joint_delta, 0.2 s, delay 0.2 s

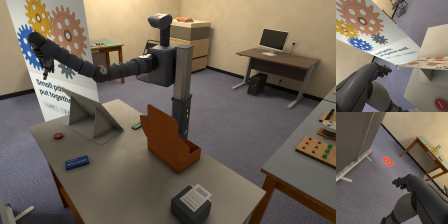R joints 30 62 -30 128 44 -82 47, 478 -280 943, 0 0 -100, 100 0 0, 96, tips 15 -12 123, 21 106 124, 4 106 126, -12 107 121, -28 101 104. L joints 85 82 -32 51 91 -112 -77, 381 684 1189, 16 15 -97, -67 75 0, 96, tips 15 12 123, 21 -106 124, 4 -107 126, -12 -107 122, -27 -101 104. Torso joints 689. Base. Camera -705 1266 1559, 43 -76 -49, -86 -50 3

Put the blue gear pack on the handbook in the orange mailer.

R500500500500499499500500t500500500i500499501m500499500r500499500l499503499 L458668370521661601408500t500500500i500500501m500500500r500500500l499497498 B500500500
